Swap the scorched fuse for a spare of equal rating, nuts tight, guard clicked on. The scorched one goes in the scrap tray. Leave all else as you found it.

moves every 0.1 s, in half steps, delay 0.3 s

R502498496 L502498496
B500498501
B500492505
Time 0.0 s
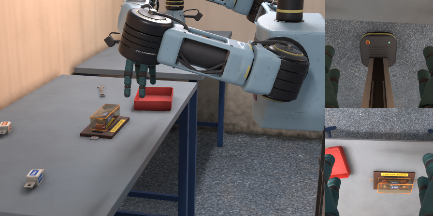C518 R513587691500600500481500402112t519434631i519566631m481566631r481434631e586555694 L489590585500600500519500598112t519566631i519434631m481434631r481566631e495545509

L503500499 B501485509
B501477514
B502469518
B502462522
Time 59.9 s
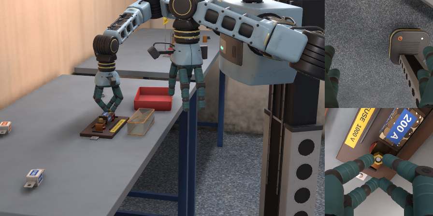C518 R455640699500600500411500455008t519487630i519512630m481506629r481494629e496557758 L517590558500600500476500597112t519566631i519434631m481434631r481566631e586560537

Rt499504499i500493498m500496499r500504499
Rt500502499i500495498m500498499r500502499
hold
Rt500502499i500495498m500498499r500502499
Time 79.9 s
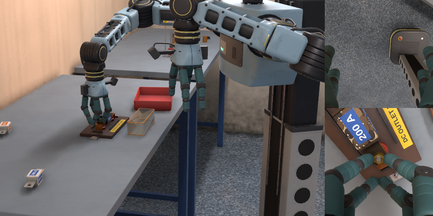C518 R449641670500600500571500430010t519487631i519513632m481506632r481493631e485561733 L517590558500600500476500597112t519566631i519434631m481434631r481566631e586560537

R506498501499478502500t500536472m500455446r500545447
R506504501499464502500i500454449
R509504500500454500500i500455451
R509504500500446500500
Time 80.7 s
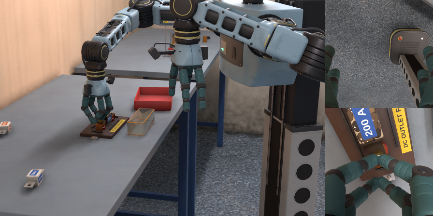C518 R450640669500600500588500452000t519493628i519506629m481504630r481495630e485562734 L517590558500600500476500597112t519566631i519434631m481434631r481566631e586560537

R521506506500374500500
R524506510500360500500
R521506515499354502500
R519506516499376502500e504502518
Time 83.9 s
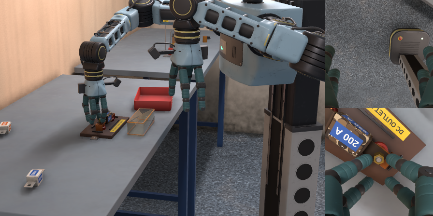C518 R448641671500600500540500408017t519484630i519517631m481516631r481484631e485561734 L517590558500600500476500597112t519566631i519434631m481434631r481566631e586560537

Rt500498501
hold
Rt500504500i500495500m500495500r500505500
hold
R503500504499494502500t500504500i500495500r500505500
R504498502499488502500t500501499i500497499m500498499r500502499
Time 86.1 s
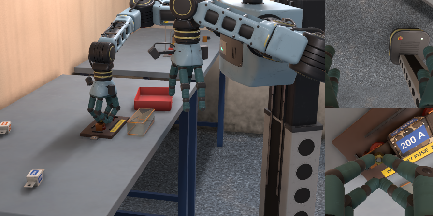C518 R455641670500600500570500572008t518488630i519512630m481506628r481494628e486562737 L517590558500600500476500597112t519566631i519434631m481434631r481566631e586560537

R503500504500504500500t500508497i500489495m500493497r500507497
R501500503500512500500t500503499i500496499m500498499r500502499
R496500498500544500500t500499500i500501500m500501500r500499500e498494490
R491498495498582499500t500497500i500503500m500503500r500497500
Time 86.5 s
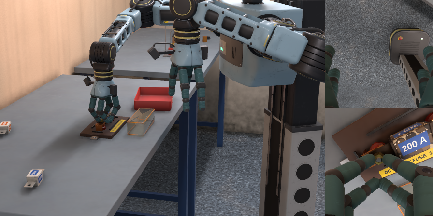C518 R456641670500600500565500576008t518488630i519512630m481506628r481494628e486562737 L517590558500600500476500597112t519566631i519434631m481434631r481566631e586560537

R485500495498620499500i500503500
R480498495500642500500e496502482
R477500497500654500500i500501500e497496483
R477498502500658500500e496498485
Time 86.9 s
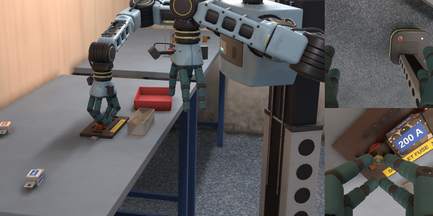C518 R455641669500600500583500556013t518485631i519514631m481508628r481492629e486562736 L517590558500600500476500597112t519566631i519434631m481434631r481566631e586560537

R479500507500660500500m500503501r500497501e498498490
R480498512500660500500t500499500m500505502r500495502e498500495
R484500519500660500500i500501500m500506502r500494502e500498500
R487498521500652500500m500505502r500495502e502494505
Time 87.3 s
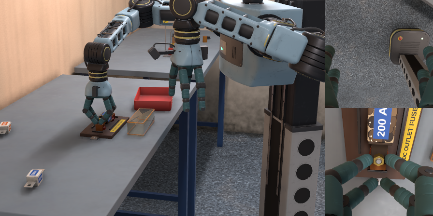C518 R451641669500600500597500475015t518485631i519515631m481509628r481491628e485562734 L517590558500600500476500597112t519566631i519434631m481434631r481566631e586560537

R492498516500610500500
hold
hold
R502500505499508502500t500498501r500499500
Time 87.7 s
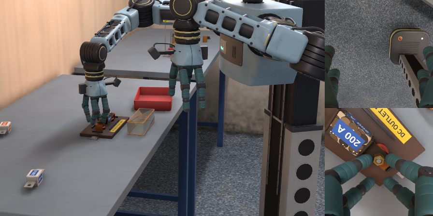C518 R448641671500600500543500410016t518485630i519516631m481515630r481485631e485561734 L517590558500600500476500597112t519566631i519434631m481434631r481566631e586560537

hold
Rt501497501
hold
Rt501497501
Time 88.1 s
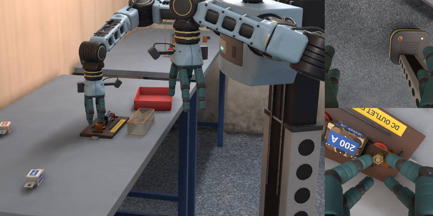C518 R448641672500600500527500404015t518485630i519516631m481516631r481484631e485561734 L517590558500600500476500597112t519566631i519434631m481434631r481566631e586560537

Rt500503501i500496500m500496500r500505500
R503500504498498499500
R503500504498494499500t500502500m500495500r500505500
R502500501498486499500t500498500
R504500497500468500500t500504498i500495498m500495498r500505498
R505500494500440500500t500508497i500488495m500490495r500510495
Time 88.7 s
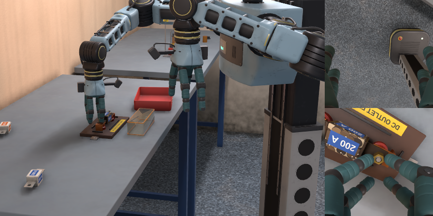C518 R448640672500600500526500404011t518487631i519514631m481513631r481487631e485561734 L517590558500600500476500597112t519566631i519434631m481434631r481566631e586560537

R510500489500406500500t500512495i500484493m500487493r500514493
R515500488499376502500t500509496i500486494m500491495r500509495e496504489
R520498488499356502500t500509497i500485494m500491496r500509496e497502492
R523498489499346502500i500485493e499500497
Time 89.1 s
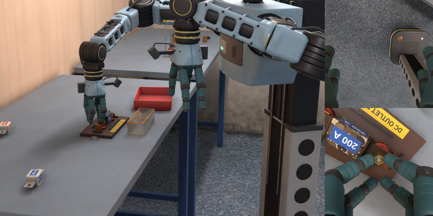C518 R448641671500600500541500409009t518488631i519513631m481508629r481492629e485561734 L517590558500600500476500597112t519566631i519434631m481434631r481566631e586560537

R528498494500342500500e501502503
R527500500500340500500t500510496e503500508
R528500507500340500500e502502510
R525500513500340500500e504500515
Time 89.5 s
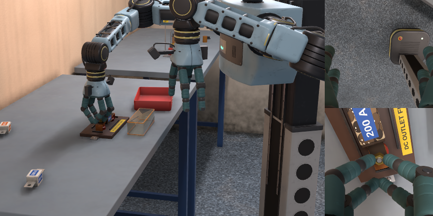C518 R450641669500600500592500460008t518489631i519513630m481506628r481494628e485562734 L517590558500600500476500597112t519566631i519434631m481434631r481566631e586560537

R521498513500368500500
R513500509500414500500
R508500506
R504500504
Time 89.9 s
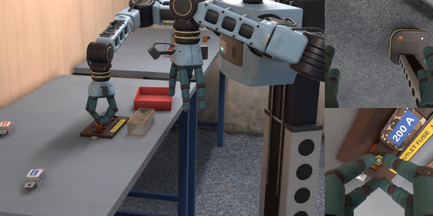C518 R454641669500600500589500546008t518488631i519512630m481506628r481494629e485562735 L517590558500600500476500597112t519566631i519434631m481434631r481566631e586560537

Rt500508497i500488495m500494497r500507497
Rt500507497i500490496m500495498r500505498
Rt500506498i500492497m500496498r500504498
R501500503500502500500t500502499i500497499m500498499r500502499
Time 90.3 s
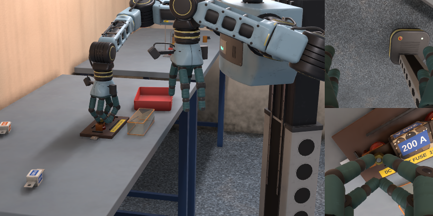C518 R456641670500600500565500576008t518488631i519512630m481506628r481494629e486562737 L517590558500600500476500597112t519566631i519434631m481434631r481566631e586560537

R501500503500510500500t500499500i500501500m500501500r500499500
R496500498500544500500t500497500i500503500m500503500r500497500
R491500495500582500500t500497500i500503500m500503500r500497500
R484500492500620500500i500503500e497498483
R479498494500642500500e495500479
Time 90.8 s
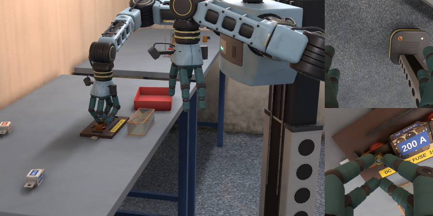C518 R456641670500600500566500575010t518487631i519513630m481507629r481493629e486562737 L517590558500600500476500597112t519566631i519434631m481434631r481566631e586560537

R477498497500652500500i500499500e497494483
R477496502500658500500i500499500m500504501r500496501
R479498507499660502500i500500501r500495501
R480498512499660502500m500504501
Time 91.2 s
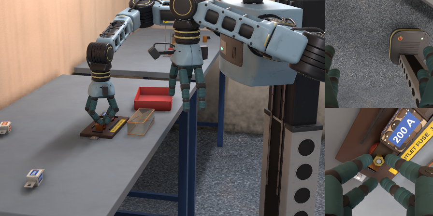C518 R453641669500600500596500529016t518484631i519516630m481510629r481491629e485562734 L517590558500600500476500597112t519566631i519434631m481434631r481566631e586560537

R484498519500660500500m500503501r500497501e501496503
R487500521500652500500m500503501r500497501e501494503
R492498516500610500500t500499500i500501500
R496500512500562500500m500502501
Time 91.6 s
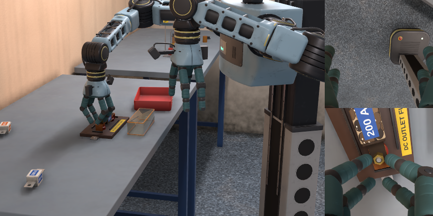C518 R450641669500600500583500444015t518484631i519516631m481513630r481487630e485562733 L517590558500600500476500597112t519566631i519434631m481434631r481566631e586560537

R499500506
hold
hold
Rt500498501
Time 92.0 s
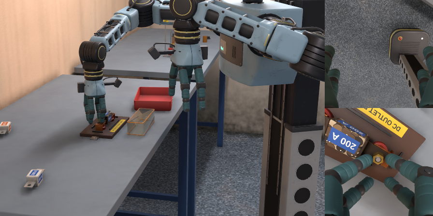C518 R448640671500600500530500404016t518485631i519516631m481515630r481484631e485561734 L517590558500600500476500597112t519566631i519434631m481434631r481566631e586560537

Rt500503501i500495500m500495500r500504500
R503500504
R503500504499494502500t500504500i500495500m500495500
R504498502499488502500t500501500i500499500m500499500r500500501
R504498497500468500500t500505498i500493497m500495498r500505498
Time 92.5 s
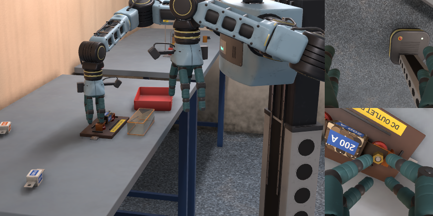C518 R447640672500600500526500404015t518485631i519516631m481516631r481485631e485561734 L517590558500600500476500597112t519566631i519434631m481434631r481566631e586560537

R505498494500440500500t500508496i500486494m500489495r500511495
R510500489500406500500t500509496i500485493m500488494r500512494e499502493
R515498488500376500500t500505498i500491496m500496498r500503498e499500493
R520498488500356500500t500505498i500489496m500497499r500503499e500498496
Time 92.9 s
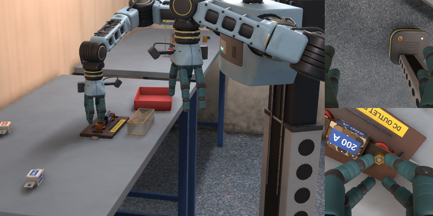C518 R448640672500600500533500405010t518487631i519514632m481511631r481488631e485561734 L517590558500600500476500597112t519566631i519434631m481434631r481566631e586560537

R525498490500346500500t500506497i500487494m500496498r500505498e499502497
R527498496500342500500t500508497i500486494m500494497r500507497e500506504
R529498501500340500500t500509496i500485493m500492496r500508496e502504510 Le500494500
R528498507500340500500t500510496i500484493r500508496e503504513
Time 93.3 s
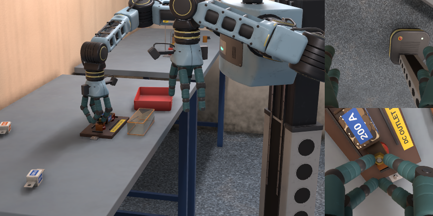C518 R449641669500600500581500441009t518488631i519513631m481506628r481493628e485561733 L517590558500600500476500597112t519566631i519434631m481434631r481566631e586560537

R525500513500340500500e504502515
R520498514500366500500i500485493e504500515
R512498511500414500500
hold
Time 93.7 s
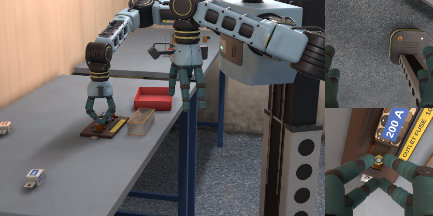C518 R453641669500600500597500525008t518488631i519512631m481506628r481494628e485562735 L517590558500600500476500597112t519566631i519434631m481434631r481566631e586560537

hold
Rt500508497i500487495m500494498r500506498
Rt500505499i500492497m500499500r500501500
Rt500503499i500495498m500501500r500499500
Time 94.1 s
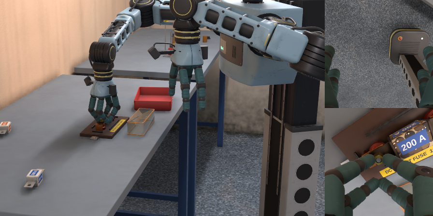C518 R456641670500600500567500574008t518488631i519512631m481506628r481494628e486562737 L517590558500600500476500597112t519566631i519434631m481434631r481566631e586560537

R501500503500502500500t500501500i500498500m500500499r500500499
R501500503500510500500t500499500i500501500m500500499
R496500498500542500500t500497500i500503500m500502500r500498500
R491500495500582500500
R486500493500618500500t500499499e496502482
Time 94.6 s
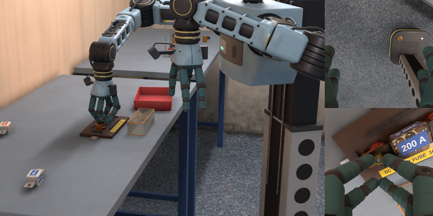C518 R456640670500600500566500575010t518487631i519513631m481507628r481492628e486562737 L517590558500600500476500597112t519566631i519434631m481434631r481566631e586560537

R481498493500642500500e497496480
R478498495500652500500e497494483
R477498502500658500500e497500487
R478498509500660500500m500504501r500497501e500500496
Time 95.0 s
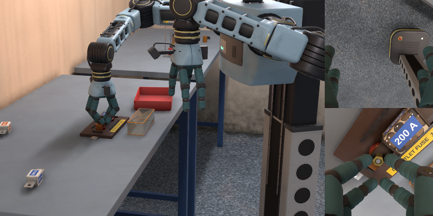C518 R454641669500600500592500538015t518484631i519515631m481509629r481491628e485562736 L517590558500600500476500597112t519566631i519434631m481434631r481566631e586560537

R479498514499660502500t500499501m500506502r500495502e499498497
R484500519499660502500i500501500m500506502r500495502e501494503
R486498520500652500500m500505502r500496502
R492498516500610500500m500503501r500497501
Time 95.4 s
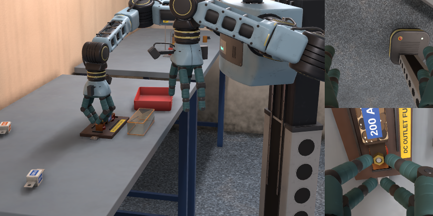C518 R450641669500600500589500453015t518485630i519516631m481510629r481489629e485562733 L517590558500600500476500597112t519566631i519434631m481434631r481566631e586560537

R497500510500562500500
Rt501499500
R502500505
Rt501498500
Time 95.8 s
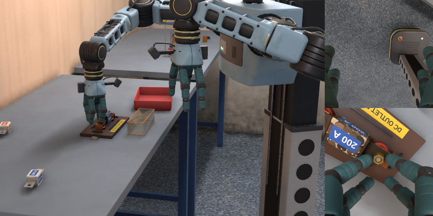C518 R448640671500600500532500405016t518485631i519516631m481515631r481485631e485561734 L517590558500600500476500597112t519566631i519434631m481434631r481566631e586560537

hold
Rt500503500i500495500m500495500r500504500
Rt500503501
R503500504500494500500t500499501i500495500m500495500r500504500
R502500501500488500500t500500499i500498499m500498499
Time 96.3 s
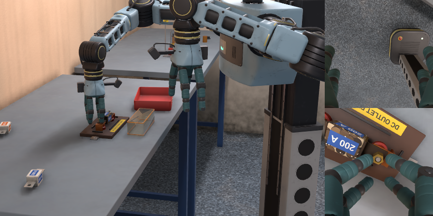C518 R447641672500600500526500403015t519485630i519516631m481516631r481484631e485561734 L517590558500600500476500597112t519566631i519434631m481434631r481566631e586560537

R504500497500466500500t500504498i500491496m500493497r500507497
R505500494500438500500t500508496i500486493m500488494r500512494
R510498489500406500500t500508497i500487494e499502493
R515498488500376500500t500504499i500492497m500498499r500502499e499500493
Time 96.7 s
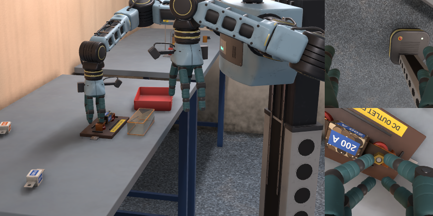C518 R448640672500600500528500404011t519487631i519514632m481511631r481488631e485561734 L517590558500600500476500597112t519566631i519434631m481434631r481566631e586560537

R520498488500356500500t500502500i500494498m500501501r500499501e500498496
R524498492500346500500t500504499i500492497m500499500r500501500e500502500
R527498496500342500500t500505498i500491496m500496498r500504498e502500505
R526498502498340499500t500507497i500489495m500494497r500506497e501502507
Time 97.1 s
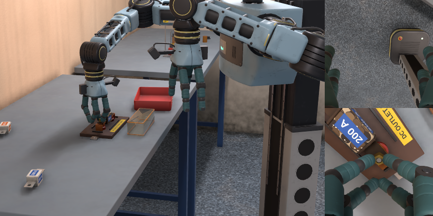C518 R449641670500600500567500426009t519488630i519512631m481506628r481493628e485561733 L517590558500600500476500597112t519566631i519434631m481434631r481566631e586560537

R526498506500340500500t500508497i500488495m500493497r500507497e503502513
R525498513500340500500t500509496i500487494m500492496r500508496e504500518
R521498513500366500500i500486494m500492496
R512498511500414500500r500508496
